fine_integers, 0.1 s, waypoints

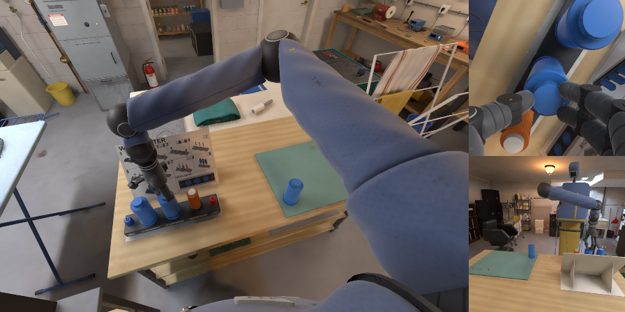R 584 193 204, 1 0 -100, 83 56 1, 26, tips 0 -26 176, 15 23 177, -15 23 177. Head -9 48. Camera 136 -15 882, 66 -11 -74, -16 -99 0
58426,19290,20392,14701,27677,31,2646,0,-2594,17588,1517,2292,17746,-1517,2312,17728,-1608,8351

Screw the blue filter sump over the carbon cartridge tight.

58510,19370,20390,15910,27025,21,1223,0,-1842,17337,1517,1692,17542,-1517,1712,17525,-1499,8197
